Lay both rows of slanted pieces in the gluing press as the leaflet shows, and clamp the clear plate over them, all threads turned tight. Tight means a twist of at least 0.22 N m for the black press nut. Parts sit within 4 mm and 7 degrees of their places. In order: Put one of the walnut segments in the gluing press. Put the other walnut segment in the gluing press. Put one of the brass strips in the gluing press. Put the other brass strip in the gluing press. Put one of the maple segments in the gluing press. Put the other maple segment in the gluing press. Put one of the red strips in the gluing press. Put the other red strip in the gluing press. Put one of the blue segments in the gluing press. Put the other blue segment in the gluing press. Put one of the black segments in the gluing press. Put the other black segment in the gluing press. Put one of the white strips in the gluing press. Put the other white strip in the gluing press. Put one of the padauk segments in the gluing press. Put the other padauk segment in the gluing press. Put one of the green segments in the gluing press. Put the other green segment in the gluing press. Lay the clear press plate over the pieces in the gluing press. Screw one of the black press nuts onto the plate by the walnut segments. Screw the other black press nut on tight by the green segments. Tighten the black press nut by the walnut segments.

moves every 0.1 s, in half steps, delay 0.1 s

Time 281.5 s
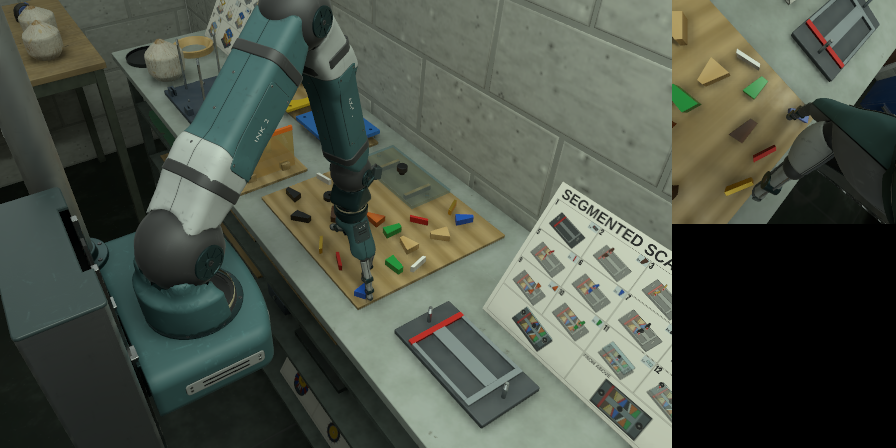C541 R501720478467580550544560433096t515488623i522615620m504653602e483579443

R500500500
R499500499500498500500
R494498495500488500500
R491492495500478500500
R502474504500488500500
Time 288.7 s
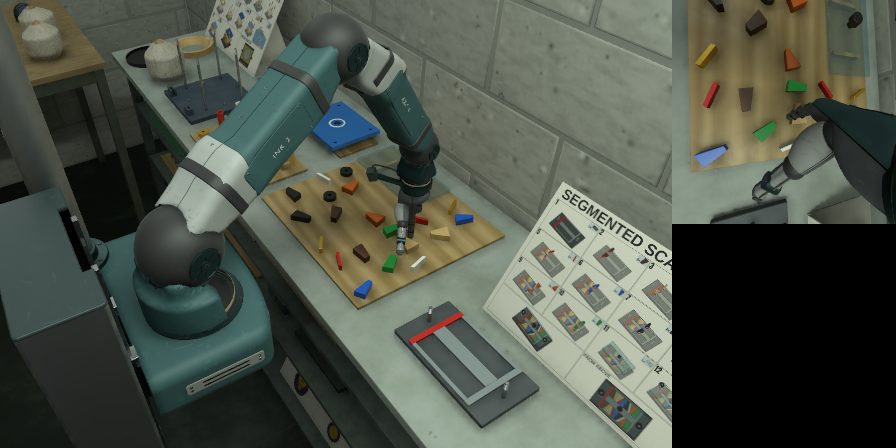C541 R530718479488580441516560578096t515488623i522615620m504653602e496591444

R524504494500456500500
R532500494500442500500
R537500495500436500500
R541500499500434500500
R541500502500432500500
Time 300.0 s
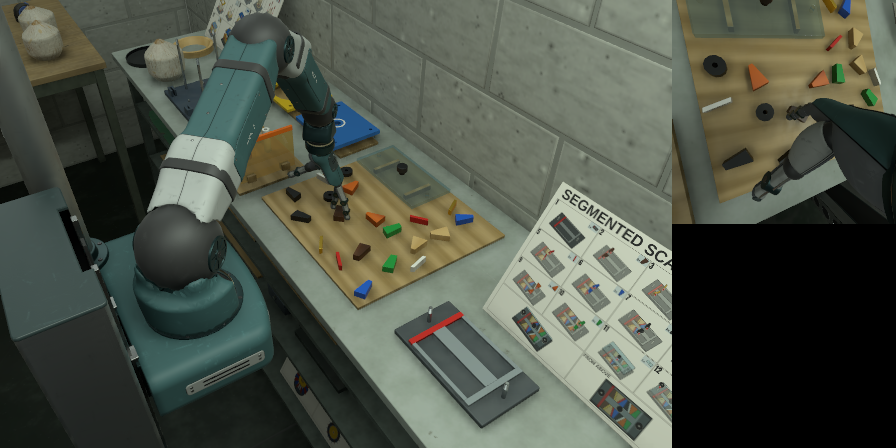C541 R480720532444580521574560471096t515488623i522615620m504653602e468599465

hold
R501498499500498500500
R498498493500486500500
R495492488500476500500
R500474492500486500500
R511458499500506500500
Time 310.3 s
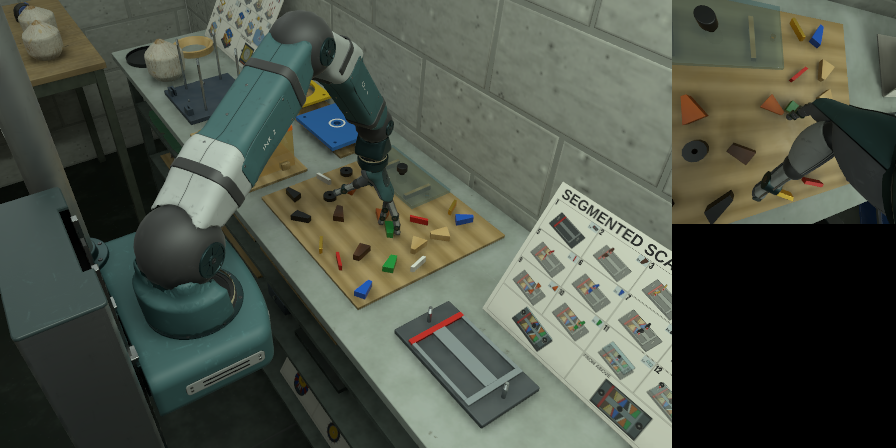C541 R507717514442580515578560481096t515488623i522615620m504653602e483594455

R427486537500530500500
R414496549499544501500
R412500553499554501500
R418500553500560500500
R422500551500562500500
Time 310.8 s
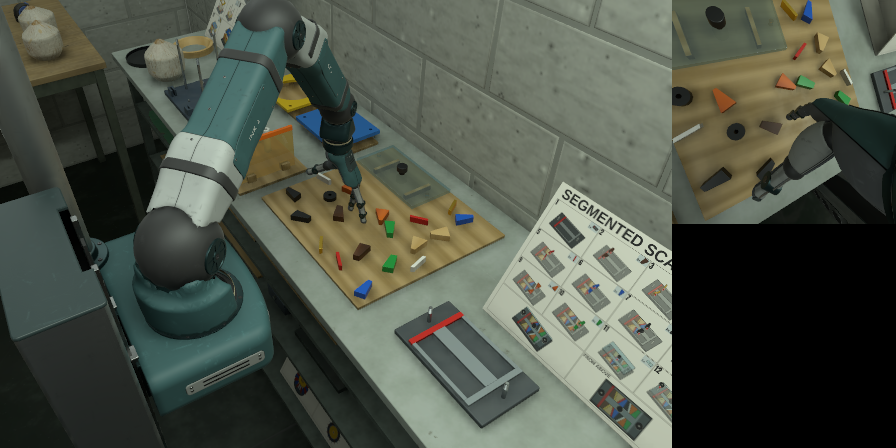C541 R489713525449580532568560458096t515488623i522615620m504653602e471591459

R425500545500556500500
R427502540500546500500
R437506532500532500500
R450512520500520500500
R472508510
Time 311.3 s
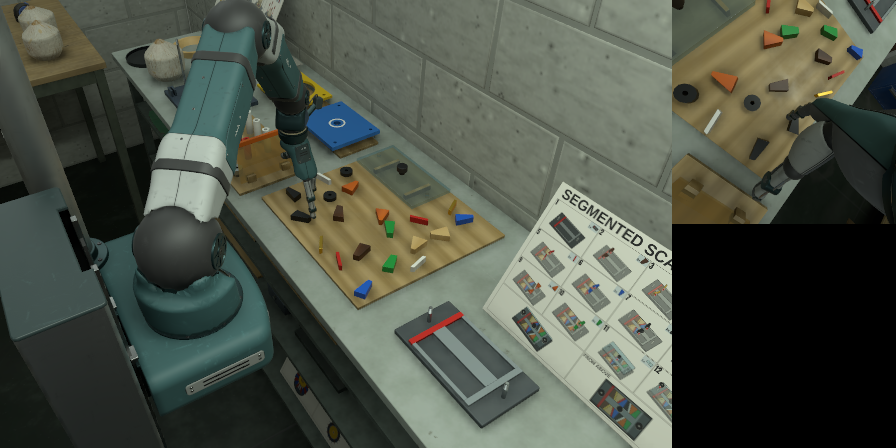C541 R469713537469580551542560431096t515488623i522615620m504653602e459594464

hold
hold
R501500499500500500500
hold
hold
hold
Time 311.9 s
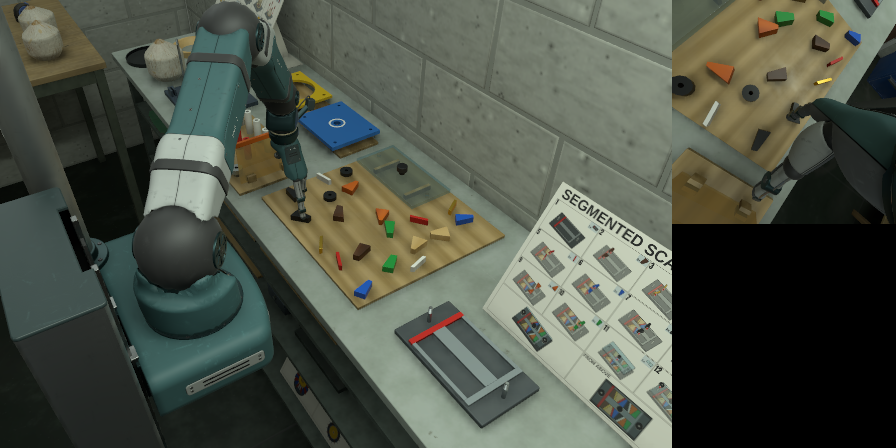C541 R466714538471580552539560430096t515488623i522615620m504653602e457595465

R500510500
R501520501
R501524501
R499522499500498500500
R488514492500478500500
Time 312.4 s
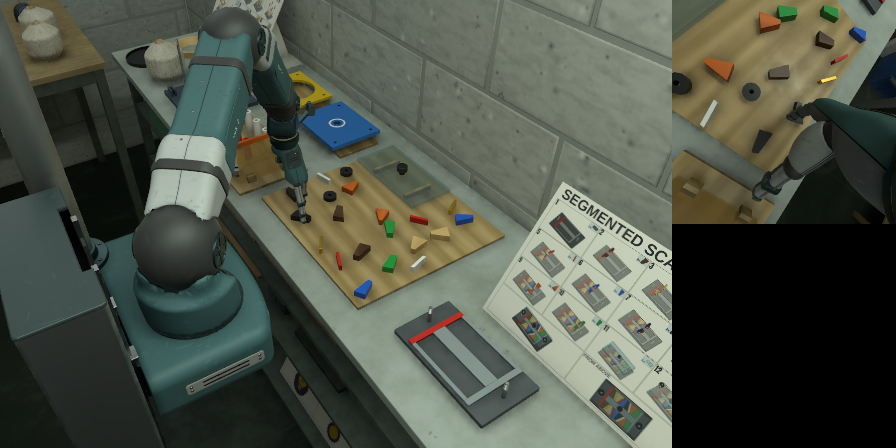C541 R466719539470580552539560430096t515488623i522615620m504653602e457597466

R479504487500456500500
R473498482501442501500
R472498478501436501500
R474500475500434500500
R477500469500432500500
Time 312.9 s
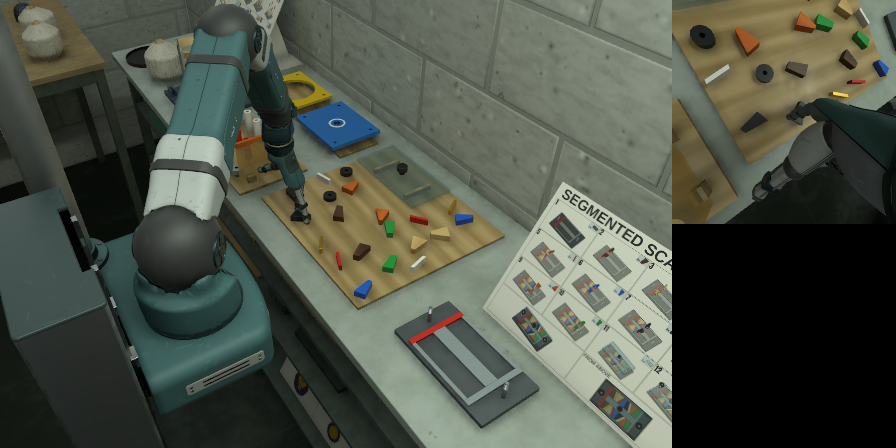C541 R459720533450580534566560455096t515488623i522615620m504653602e456596466

R481500464500428500500
R484498461500426500500
R489498461500426500500
R495500458500424500500
R503500457500424500500
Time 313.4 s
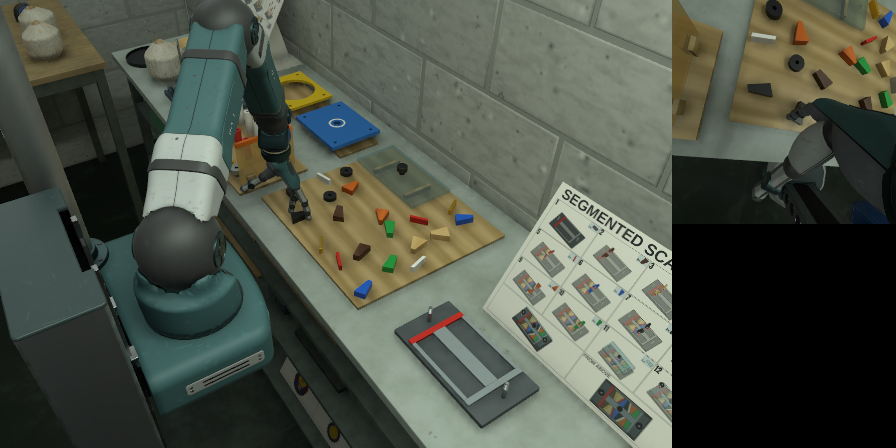C541 R454720522440580495580560507096t515488623i522615620m504653602e455592464

R508500458500424500500
R512500460500424500500
R518500462497426500500
R522498466497428500500
R527498470500430500500
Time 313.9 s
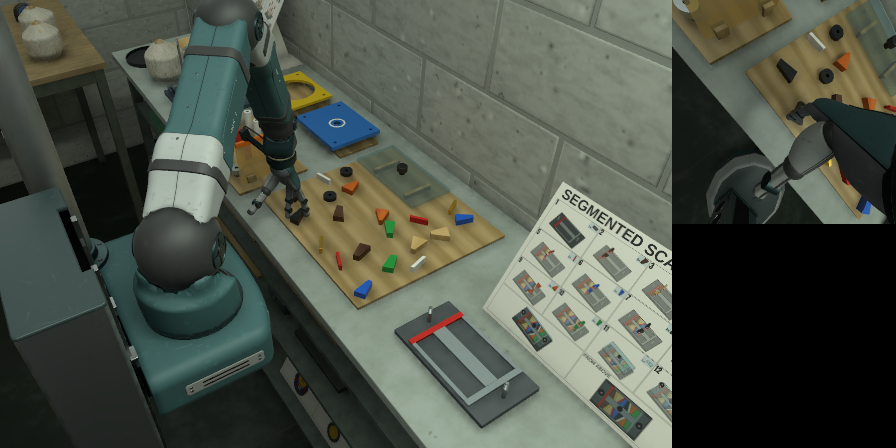C541 R458720510458580457556560557096t515488623i522615620m504653602e457589462

R528500474500432500500
R530500478500434500500
R530500484500438500500
R529500488500446500500
R517500493500468500500
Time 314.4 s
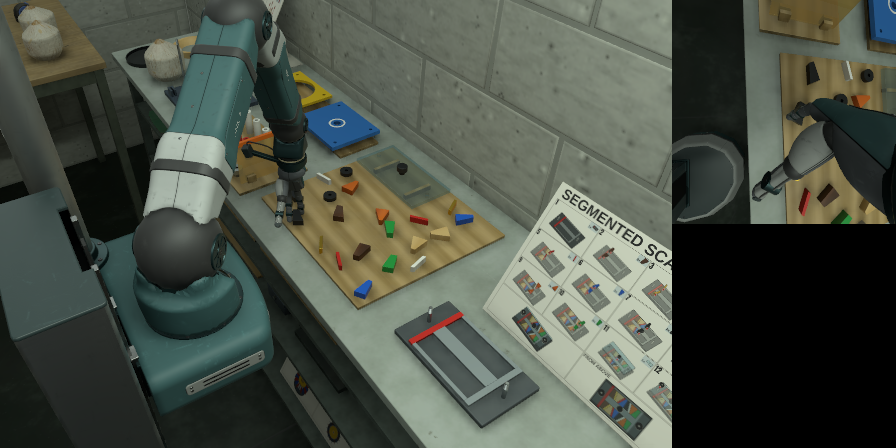C541 R467720503490580441513560579096t515488623i522615620m504653602e461588461

hold
hold
R494498500500514500500
R490492502500522500500
R492476503
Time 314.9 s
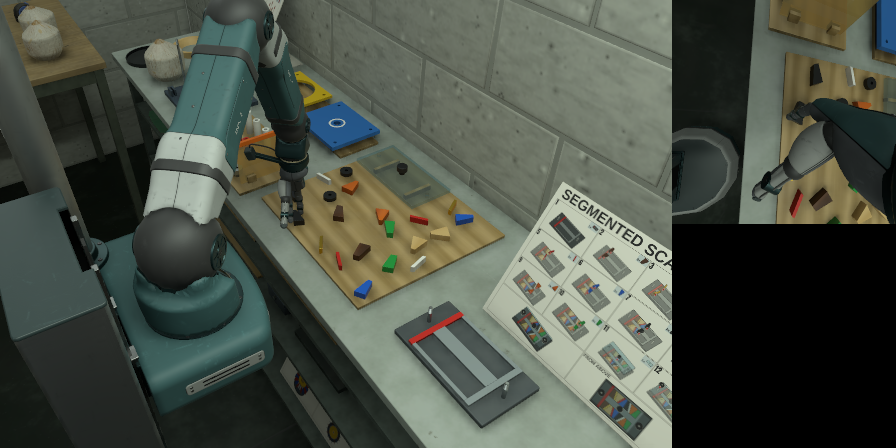C541 R468719503492580441510560579096t515488623i522615620m504653602e461588461

R502462504500494500500
R515468513500472500500
R525484523499452501500
R533494532497434500500
R537498536500422500500
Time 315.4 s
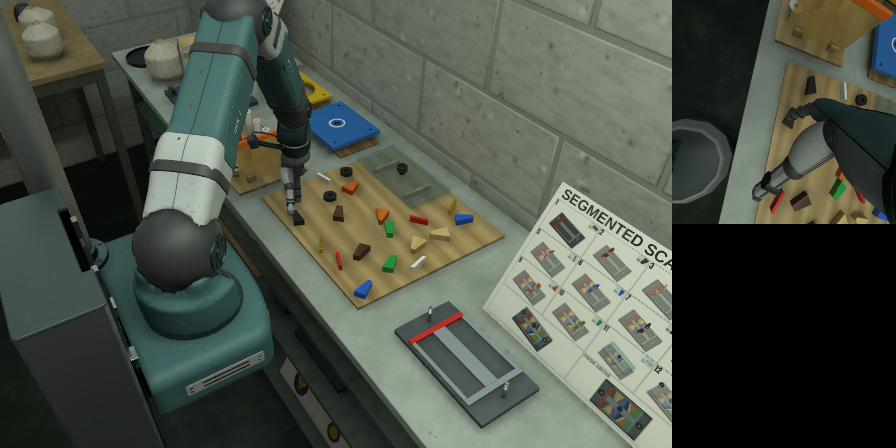C541 R471713507506580440492560579096t515488623i522615620m504653602e461586459

R539498543500418500500
R538498547500416500500
R534500555500416500500
R530500559500414500500
R523500564500414500500
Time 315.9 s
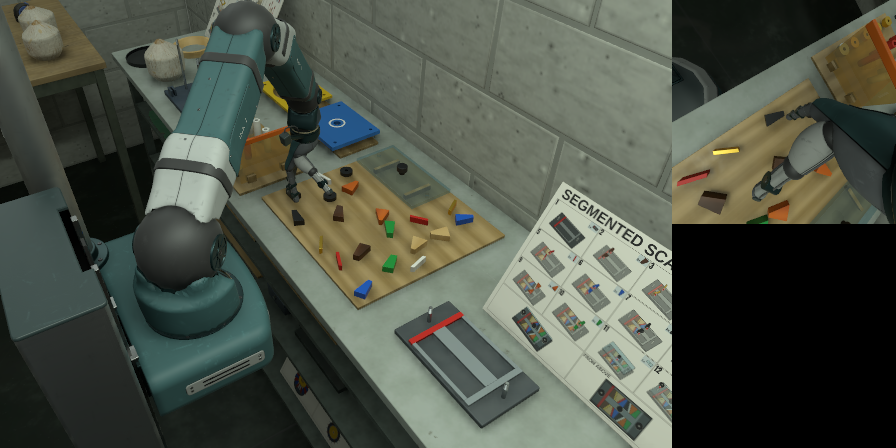C541 R483713521546580461438560551096t515488623i522615620m504653602e463594464

R517500568501412501500
R510502573501410501500
R503502578501410501500
R494502575501416501500
R490502569503424500500
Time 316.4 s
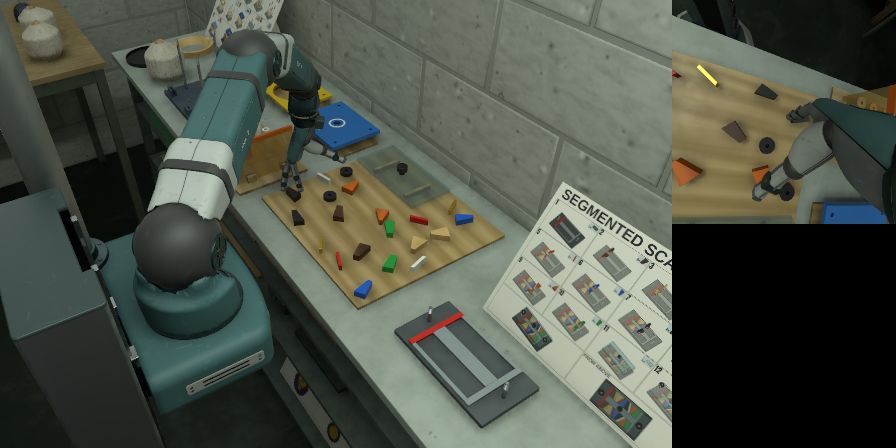C541 R486713542559580507421560489096t515488623i522615620m504653602e462608470

R486508557503438500500
R487512545500454500500
R491508525500474500500
hold
hold
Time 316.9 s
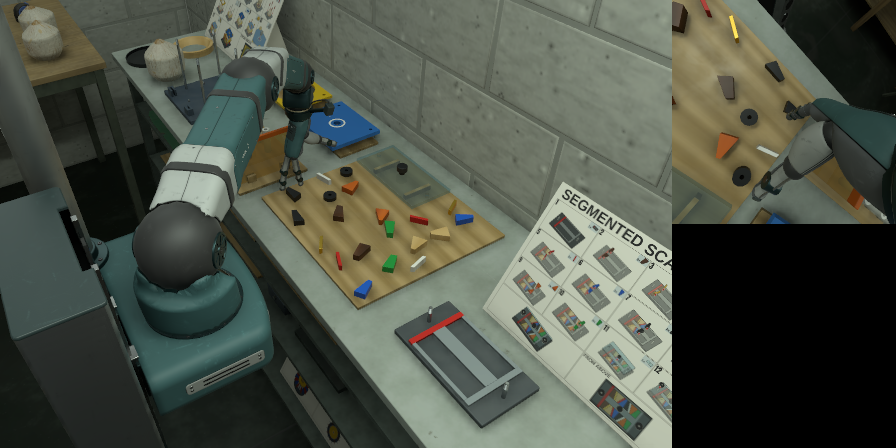C541 R483715555551580532433560456096t515488623i522615620m504653602e460621473

hold
hold
hold
hold
R501510501500498500500
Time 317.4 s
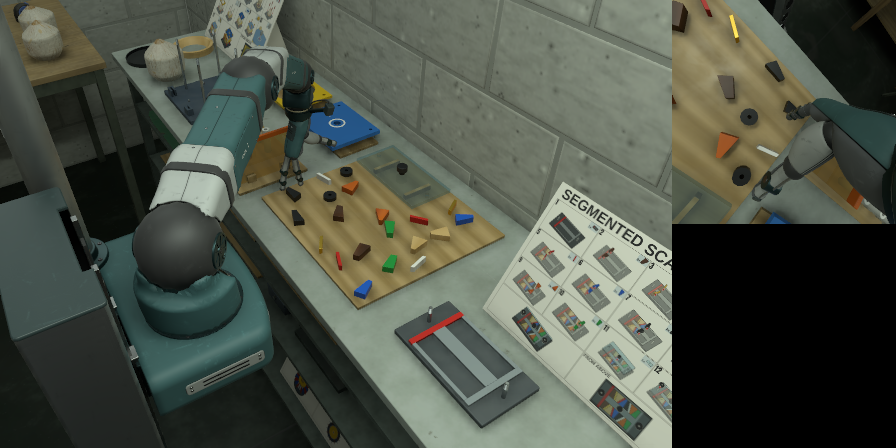C541 R483714555551580532433560457096t515488623i522615620m504653602e460620473

R502520504
R500524503
R501522499500502500500
R505514488500522500500
R512504478501544499500
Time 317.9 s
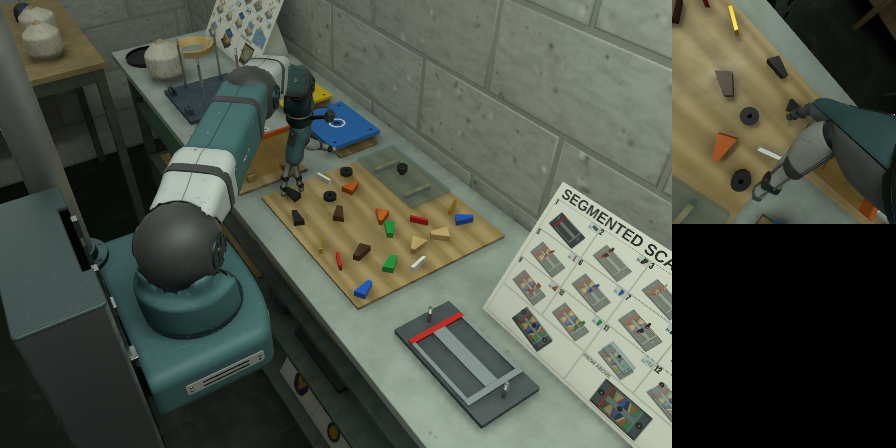C541 R484720555551580531432560458096t515488623i522615620m504653602e460625474

R514498472501554499500
R515498468500558500500
R512500465500560500500
R509500463500564500500
R505500461500566500500
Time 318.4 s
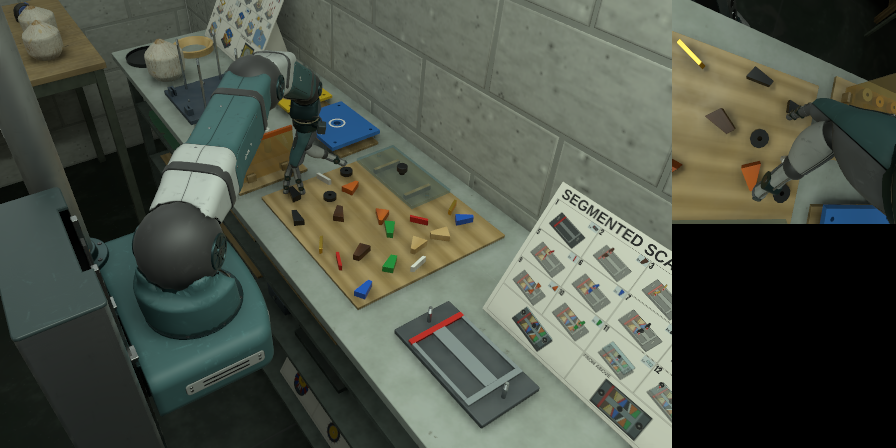C541 R487720545560580501420560499096t515488623i522615620m504653602e462620472

R501498460500568500500
R493498459500568500500
R489500461500570500500
R484500461500572500500
R478500462499574501500
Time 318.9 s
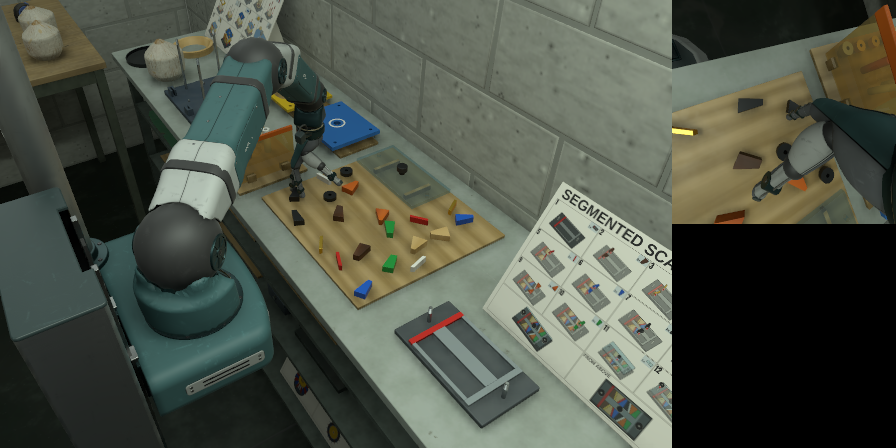C541 R486720533549580465436560547096t515488623i522615620m504653602e464611470

R473498465499574501500
R470498471500574500500
R463500475500576500500
R459500480500576500500
R458500487500576500500
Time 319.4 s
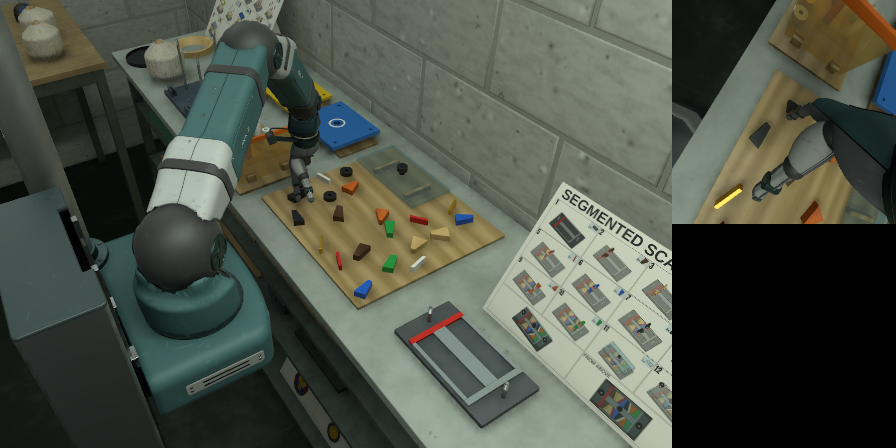C541 R476720524514580442482560578096t515488623i522615620m504653602e463603468

R457500491500576500500
R456498498500576500500
R456498504500576500500
R458500511499574501500
R461500516500574500500
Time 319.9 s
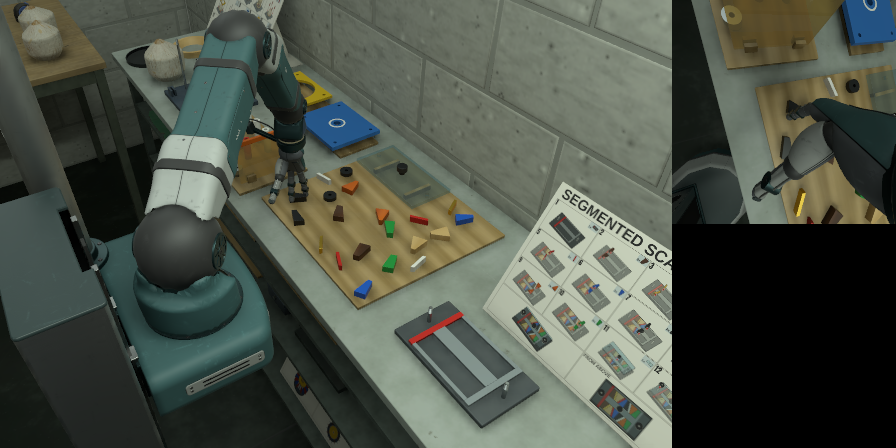C541 R462720524472580447537560571096t515488623i522615620m504653602e459599467

R464500522500572500500
R466500526500572500500
R472500528500570500500
R476500530500568500500
R481500534500566500500
